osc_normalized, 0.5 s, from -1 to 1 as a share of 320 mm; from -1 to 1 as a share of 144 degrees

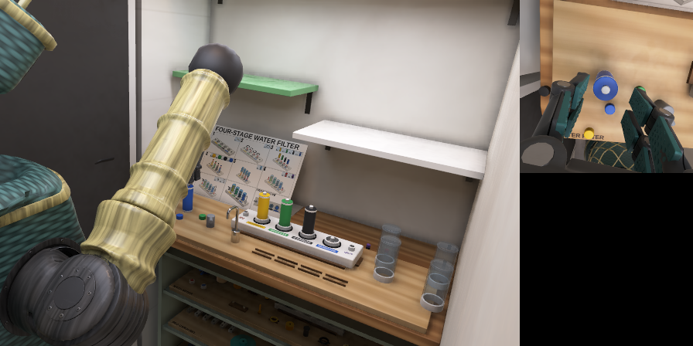R 840 127 978, 10 -3 -99, -25 -97 0, 52. Base. Camera -314 -626 1479, 87 36 -33, 41 -91 9

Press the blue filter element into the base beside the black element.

[0.020, 0.003, -0.148, 0.000, -0.003, 0.000, 0.06, 0.000, 0.000, 0.000]
